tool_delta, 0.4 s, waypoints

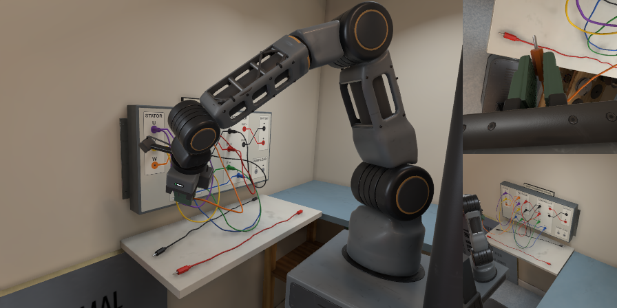R -96 173 541, -17 82 55, 23 -51 83, 12. Base. Camera 378, 0 15 99, 100 -3 0

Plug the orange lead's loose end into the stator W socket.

R524524488466485521488 B500500500
